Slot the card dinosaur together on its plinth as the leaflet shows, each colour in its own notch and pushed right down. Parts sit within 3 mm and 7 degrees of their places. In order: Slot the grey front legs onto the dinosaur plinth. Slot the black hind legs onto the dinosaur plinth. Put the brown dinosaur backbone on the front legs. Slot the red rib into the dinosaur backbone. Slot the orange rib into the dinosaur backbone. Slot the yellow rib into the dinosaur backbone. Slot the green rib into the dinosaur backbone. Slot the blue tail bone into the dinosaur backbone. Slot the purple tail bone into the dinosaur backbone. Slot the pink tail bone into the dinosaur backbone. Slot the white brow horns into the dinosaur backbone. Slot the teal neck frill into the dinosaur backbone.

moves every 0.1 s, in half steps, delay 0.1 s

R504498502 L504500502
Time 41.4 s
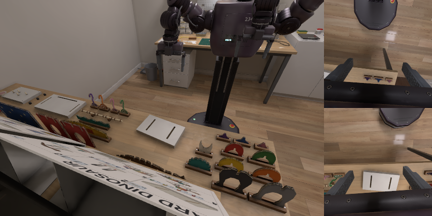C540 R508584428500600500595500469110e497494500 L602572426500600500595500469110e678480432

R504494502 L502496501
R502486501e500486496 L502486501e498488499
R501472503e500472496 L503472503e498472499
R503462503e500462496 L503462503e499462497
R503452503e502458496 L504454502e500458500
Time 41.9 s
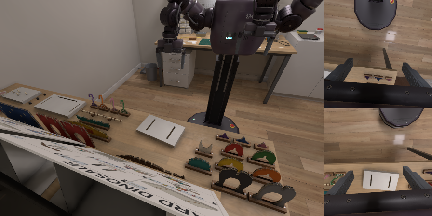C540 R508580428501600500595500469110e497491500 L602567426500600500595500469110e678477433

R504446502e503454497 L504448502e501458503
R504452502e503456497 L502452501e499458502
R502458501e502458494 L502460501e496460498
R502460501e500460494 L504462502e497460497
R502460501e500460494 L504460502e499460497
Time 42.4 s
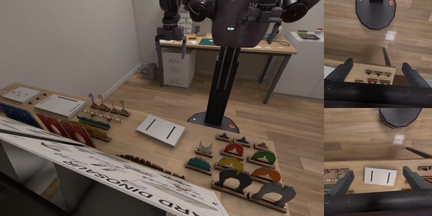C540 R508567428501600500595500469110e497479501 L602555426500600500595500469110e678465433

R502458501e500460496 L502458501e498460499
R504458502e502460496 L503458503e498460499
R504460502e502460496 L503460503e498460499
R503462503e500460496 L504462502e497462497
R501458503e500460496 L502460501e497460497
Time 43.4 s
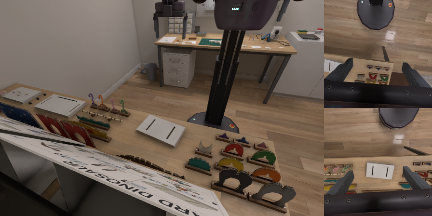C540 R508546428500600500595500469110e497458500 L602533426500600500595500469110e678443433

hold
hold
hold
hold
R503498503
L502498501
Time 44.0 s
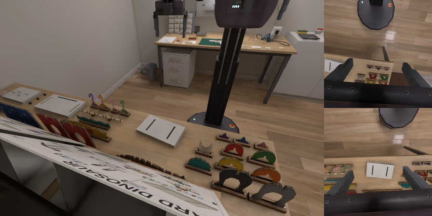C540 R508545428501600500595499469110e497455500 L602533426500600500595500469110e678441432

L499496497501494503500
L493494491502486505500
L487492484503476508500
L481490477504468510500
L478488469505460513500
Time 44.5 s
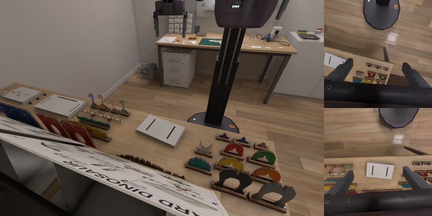C540 R508545428501600500595499469110e496455500 L599531423496600502598505482110e679442431

L475488461509450515500
L475486451511442515500
L476488438513434514500
L480492429517426516500
L487496418520418515500
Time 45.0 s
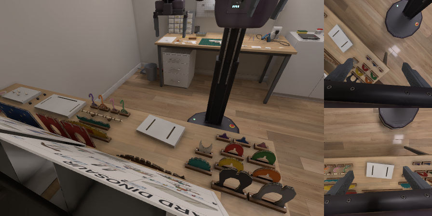C540 R508545428501600500595500469110e496455500 L592528409480598506591516537110e681448423

L496500407522412514500
L507510396527406513500
L521520389530400511500
L536532385531396509500
L552546383533392505500
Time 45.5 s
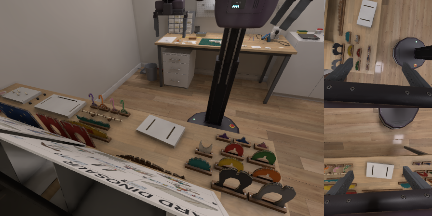C540 R508545428501600500595500469110e496455500 L593532380464593505524504597110e686461413

L569558384535390504500
L584570388536388502500
L600582397537388500500
L613590411536390498500
L622596426535392495500
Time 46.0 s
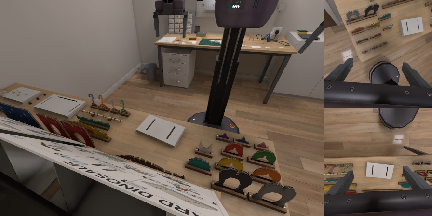C540 R509545428501600500595500469110e496455501 L615551349462592497428472564110e694477407

L631598440534394492500
L636598455530396491500
L639596469526402489500
L639590485525408487500
L638584497521412485500
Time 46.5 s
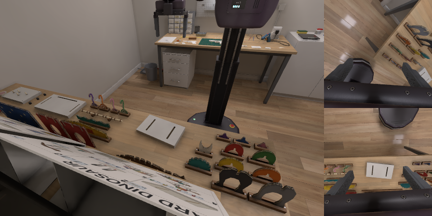C540 R509545428500600500595500469110e496455501 L652579335475597493409474467110e701492406

L631574508517420485500
L621564516514428487500e513522505
L610556522511436485500
L597546523508446486500
L581536523507454488500
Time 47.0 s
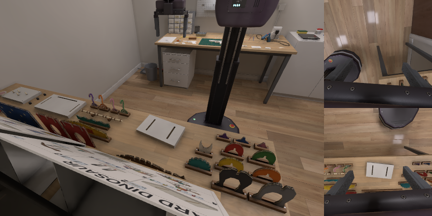C540 R509545428500600500595500469110e496454500 L686598338492600497452493412110e706500409

L565526521507464490500
L549518518504474491500
L529510512502484494500
L512502507
hold
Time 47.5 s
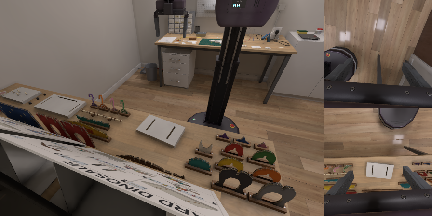C540 R509545428500600500595500469110e496455500 L700604342500600500477500403110e708504410

hold
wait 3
L498496504
L498496506
L498496506500498500500
L498496504
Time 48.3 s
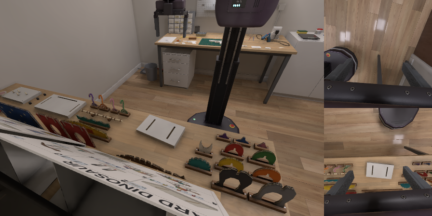C540 R509545428500600500595500469110e496455500 L700604343500600500477500403110e708504410

hold
hold
B501499500
B505494499
B512487497
B518480495
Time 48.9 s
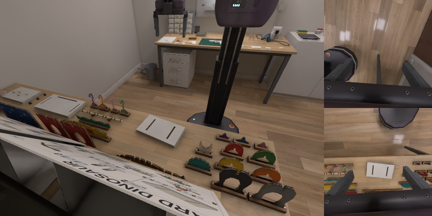C540 R508545427500600500595500469110e495455500 L699604342499600500477500403110e707504410

B524473493
B529467491
B534462490
B537458490
B540454489
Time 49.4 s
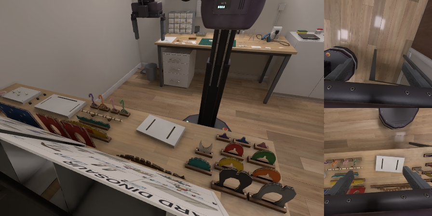C540 R483545421500600500594500466110e476455494 L671604329500600500474500403110e685504399

B542452488
B544451488
B545450488
B544450488
B543452488
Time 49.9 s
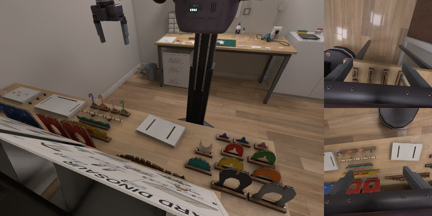C540 R446545413500600500592500462110e442455487 L630604313500600500470500405110e647504382

B541454489
B537458489
B533463490
B529468492
B524473494
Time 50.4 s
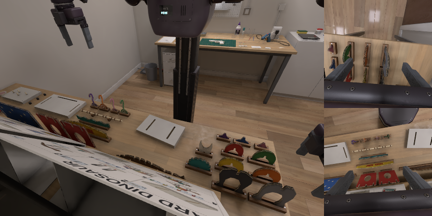C540 R413545408501600500591499458110e412455482 L593604300500600500466500406110e612504368

B518480495
B512487497
B505494499
hold
hold
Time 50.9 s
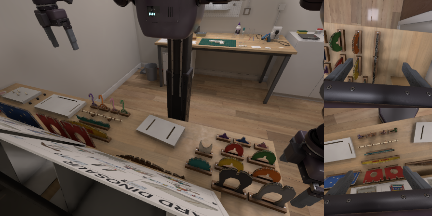C540 R401546406501600500590499457110e399455480 L580604296500600500465500406110e598504363

hold
hold
hold
hold
hold
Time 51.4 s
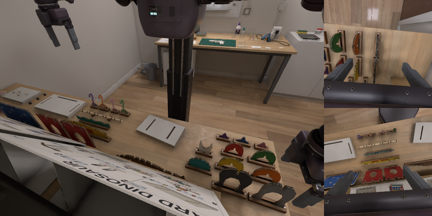C540 R402545406500600500590500457110e400455479 L581604296500600500465500406110e598504362

hold
hold
L505504504500500500460
L508510506500500500460
L508518508500500500460
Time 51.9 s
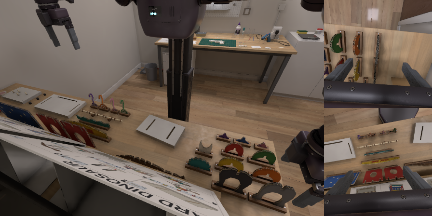C540 R403545406500600500590500457110e399455480 L582605297500600500465500406110e598504363

L506522507
L504518506498500499460
L502512505498502499460
L502506505500500500460
L501500503500500500464
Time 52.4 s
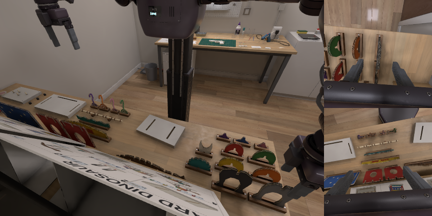C540 R402545406500600500590500457110e399455480 L583610297500600500464500407057e598506363

hold
hold
L500516504
L502534505
L502546505
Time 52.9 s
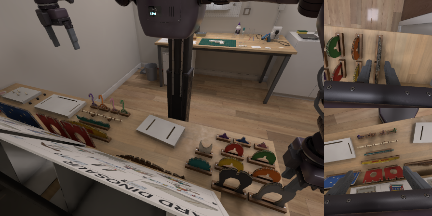C540 R402545406500600500590500457110e399455479 L583613298500600500464500407028e598507362

L499548502
L499532502
L500512504
L498500504
hold
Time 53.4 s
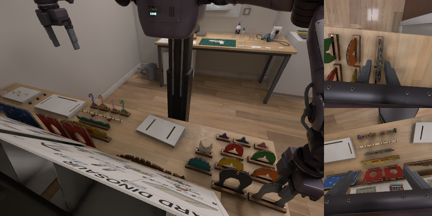C540 R402545406500600500590500457110e399455480 L584622297500600500464500407028e594512361

L498498504500502500472
hold
hold
hold
hold
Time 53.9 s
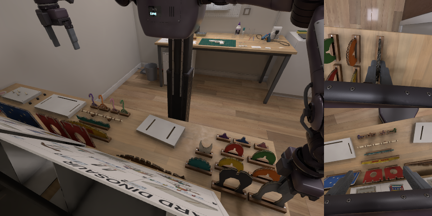C540 R402545406500600500590500457110e399455479 L583622297500600500463500407007e594512361

hold
hold
L502496505501500498500
hold
hold
hold
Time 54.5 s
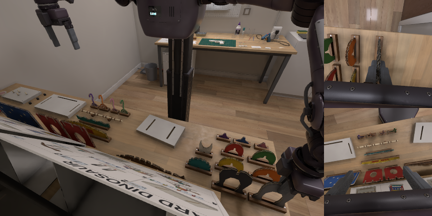C540 R402545406500600500590500457110e399455480 L583622297500600499464499407006e595512361

L501472507
L501442507
L500414506502500501500
L497400503503502503500
L497394503505506504500
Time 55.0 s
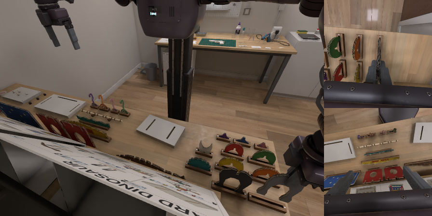C540 R403545406500600500590500457110e399455480 L584608298500600500464500407006e599507363

L493396506504514506500e506458507
L486408513503524508500
L477424525503530508500
L465442537502532510500
L456456549502534510500
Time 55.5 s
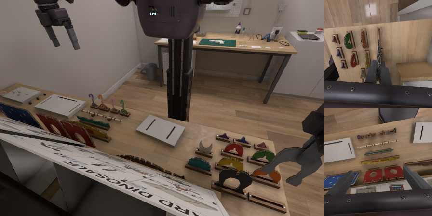C540 R402545406500600500590500457110e399455479 L580584301493600503446499416006e604497367

L451472555502534510500
L445484557502534512500
L443496558503532512500
L445502559501532513500
L445508559501532513500
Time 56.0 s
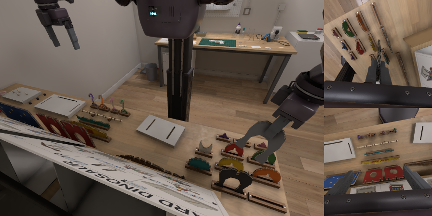C540 R402545406500600500590500457110e399455479 L565579316485599509422494437006e611497373

L445510559499532513500
L445512557499532513500
L447516558497532512500
L448520556497532512500e506500502
L448520556495532511500e498498499
